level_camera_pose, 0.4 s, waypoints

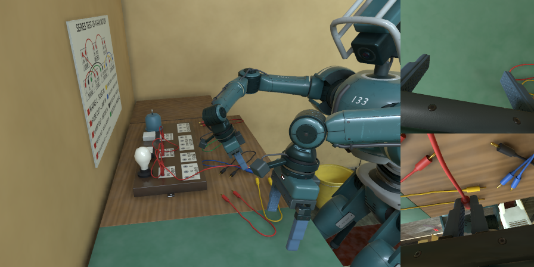R 121 512 941, 45 89 4, -9 -1 100, 11. L 146 421 518, -18 98 -1, -10 0 100, 110. Base. Camera 595, -2 38 92, 100 5 0
R530628485545589504491499600011 L536605380482598499490500600110 B500500500

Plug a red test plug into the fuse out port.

R519621495515599501491500600000
